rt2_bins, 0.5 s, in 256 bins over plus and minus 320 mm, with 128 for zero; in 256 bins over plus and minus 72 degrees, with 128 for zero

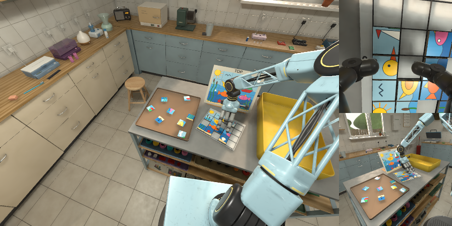R 647 -124 53, -18 -17 -97, -88 46 8, 50, tips 0 -38 159, 30 118 163, 0 35 161, -30 121 160. Base. Camera 15 213 844, 62 9 -78, 13 -99 0

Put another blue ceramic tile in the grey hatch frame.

0 132 181 129 127 126 135 174 128 128 128 128 128 128 128 128 128 128 128 128 128 128 128
